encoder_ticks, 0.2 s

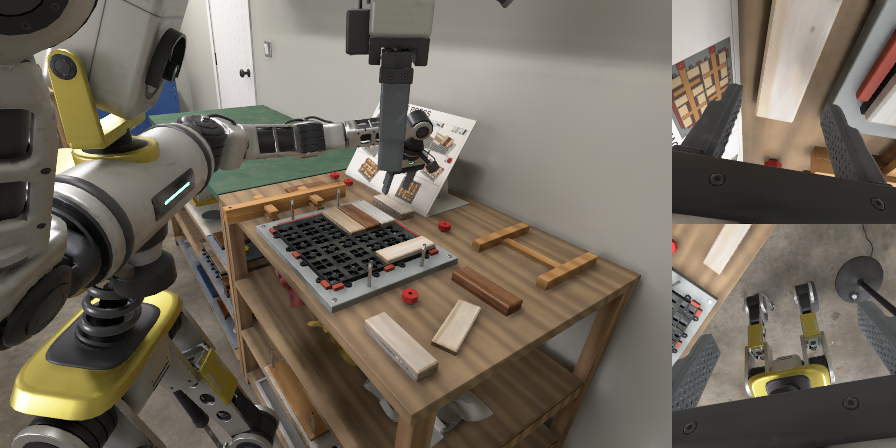R joints 152 16 -121 75 -32 100 -132, 394 -86 1258, 0 0 -100, 0 -100 0, 110. L joints 70 57 -54 48 51 -103 -73, 452 608 926, -19 27 -94, -82 -57 0, 64. Torso joints 393. Base. Camera 378 -479 1364, -8 88 -46, 99 10 2
3775,2225,669,2900,1680,3189,541,110,2843,2702,1431,2595,2629,879,1223,64,393,0,0,2048

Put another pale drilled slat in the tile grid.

3775,2225,668,2900,1679,3189,541,110,2824,2754,1505,2549,2734,920,1144,64,393,0,0,2048
